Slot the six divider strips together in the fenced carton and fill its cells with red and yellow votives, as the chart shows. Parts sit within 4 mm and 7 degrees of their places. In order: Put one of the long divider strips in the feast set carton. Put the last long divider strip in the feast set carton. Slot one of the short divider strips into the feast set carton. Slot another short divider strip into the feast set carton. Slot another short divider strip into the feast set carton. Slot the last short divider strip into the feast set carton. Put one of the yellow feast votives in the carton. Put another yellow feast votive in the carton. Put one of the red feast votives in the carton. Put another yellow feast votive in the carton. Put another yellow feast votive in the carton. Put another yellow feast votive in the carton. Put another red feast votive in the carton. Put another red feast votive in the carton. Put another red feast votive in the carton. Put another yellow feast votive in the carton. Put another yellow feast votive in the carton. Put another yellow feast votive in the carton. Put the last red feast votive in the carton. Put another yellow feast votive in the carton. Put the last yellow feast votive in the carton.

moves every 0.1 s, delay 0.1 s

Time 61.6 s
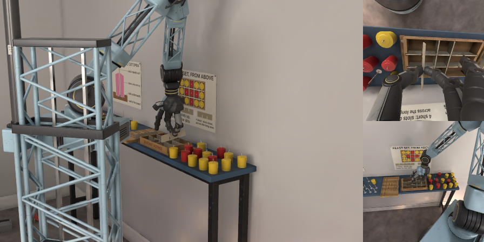C513 R491636781503599515443489581000t500488675i530596676m500509677r470594676e490478697

R500501500501500500500
R500504499
R499505499501499499500
R499505500
R500505500
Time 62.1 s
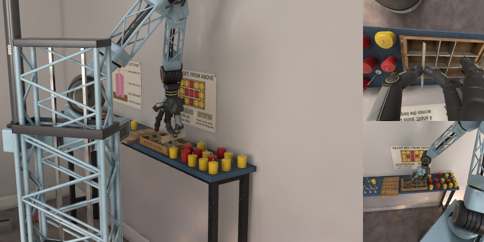C513 R491637781503599516442488581000t500488675i530596676m500509677r470594676e490478698

R500506500
R499505500500500502500
R498503500499500503500
R500504499498500503500
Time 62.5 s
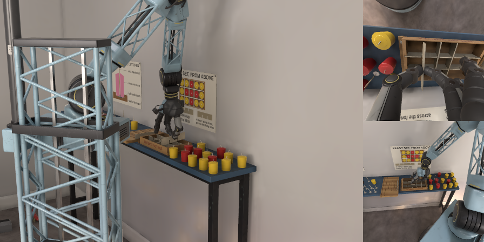C513 R490640781502599516442488581000t500488675i530596676m500509677r470594676e493480698

R500505500497500503500
R501505501497500504500
R502506501498500504500
R502506500499500503500
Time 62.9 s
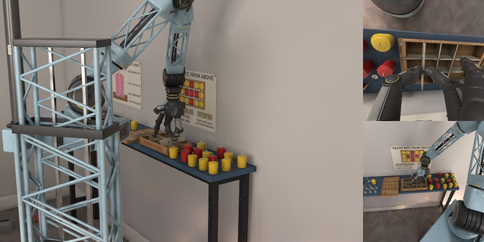C513 R490641781498599513443488581000t500488675i530596676m500509677r470594676e497484698

R500506500499500502500
R501505501500500502500
R501506500501500502500
R501506500501500502500
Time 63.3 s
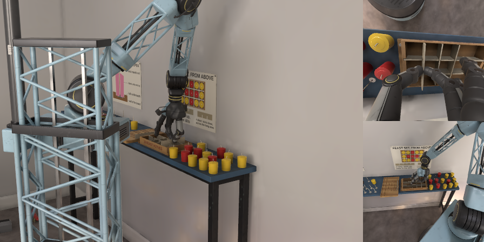C513 R491644781494599512443486581000t500488675i530596676m500509677r470594676e502489697

R500505500501500502500
R500506500502500501500t500506498m500490496
R500506499502500501500t500501500m500499500
R500505499502500502500t500499500m500501500
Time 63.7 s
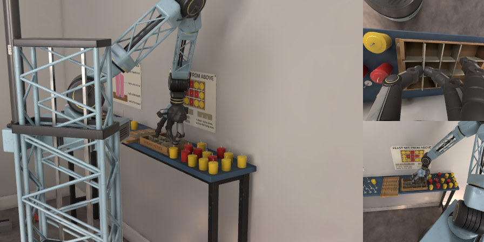C513 R491647781491599514443483581000t500488675i530596676m500509678r470594676e504491697

R501504500
Rt500499499m500500499
R499501500t500499500m500501500
Rt500495500i500504498m500505500r500504498
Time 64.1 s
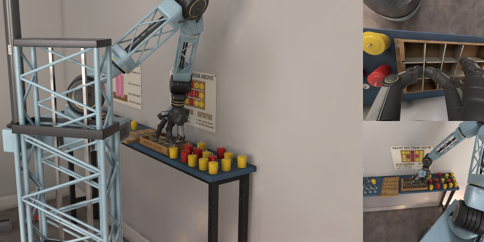C513 R491648781490598516444481581001t500487675i530596676m500511678r470594676e506492696

Rt500493500i500516491m500506500r500514493
Rt500495500i500520487r500522488
Ri500520487r500518489
R500496500i500516488m500499500r500518487
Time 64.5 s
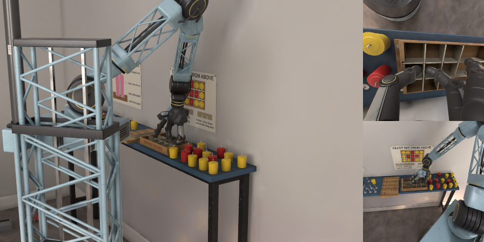C513 R491648781490598516444481581012t500481675i530609669m500516678r470607670e506492696

R500487500t500504499i500507494m500492498r500509494
R495481507t500501501i500504496m500498501r500508494e495493494
R486482520499500499500t500502500i500502498m500496499r500502499e492494511
R477489533498500499500t500499501m500503501r500501499e489496530
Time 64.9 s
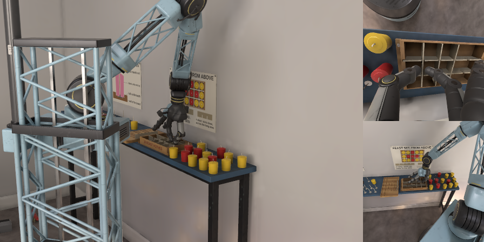C513 R490643782490598516444481581007t500483675i530620661m500512677r470623658e504490694

R470495542498501498500t500500501e487499542
R469498544498501498500i500505496r500501499e486503546
R468499544498500498500t500501500e486506546
R468500543497500498500e485507545
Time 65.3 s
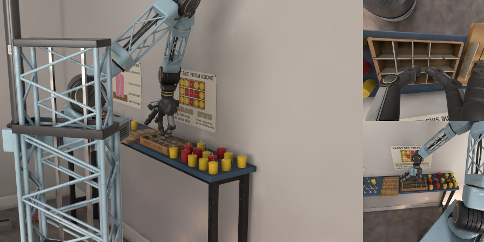C513 R477640801493599512444486582010t500482676i530623659m500515678r470624657e497491715

R468500544i500501499
R469499544498500498500
R470499541498500498500
R474500535
